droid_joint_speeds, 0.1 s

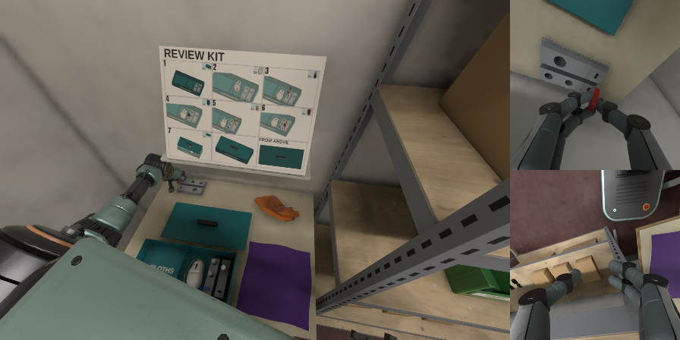R joints -46 5 135 0 -79 -84, 221 -259 919, 18 -5 -98, 4 100 -4, 39, tips 0 -29 146, 12 27 147, -12 27 147. L joints 7 38 69 27 -57 -64, 514 578 895, 36 25 -90, -56 83 0, 0, tips 0 7 146, 12 -10 148, -12 -6 146. Torso joints 878. Base. Head 22 50. Camera 123 30 1636, 60 24 -77, 37 -93 0

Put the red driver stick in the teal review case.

[0.00, 0.00, 0.00, 0.00, 0.00, 0.00, 0.69, 0.000, 0.000, 0.000, 0.000, 0.000, 0.000, 0.000, 0.000, 0.000, -0.25, 0.03, 0.31, -0.16, 0.10, 0.26, 1.00, 0.000, 0.000, 0.000, 0.000, 0.000, 0.000, 0.000, 0.000, 0.000, 0.000, 0.000, 0.000, 0.00, 0.00, 0.00]
